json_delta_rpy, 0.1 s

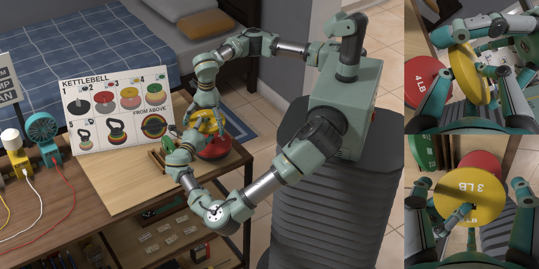R 487 14 1020, 0 0 -100, -87 -49 0, 142, tips 0 -83 146, 72 42 146, -72 42 146. L 491 25 1013, -1 -100 -1, 2 -1 100, 2, tips 0 10 144, 1 -5 143, -8 -8 144. Base. Camera -120 1348 2202, 33 -69 -65, -92 -40 -4

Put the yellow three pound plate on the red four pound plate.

{"right": {"grip": 0.89, "thumb": {"thumb_x": 0.0, "thumb_y": 3.0, "thumb_z": 0.2}, "index": {"index_x": -3.2, "index_y": -1.9, "index_z": 0.2}, "middle": {"middle_x": 2.4, "middle_y": -1.5, "middle_z": 0.2}}, "left": {"grip": 0.20}}
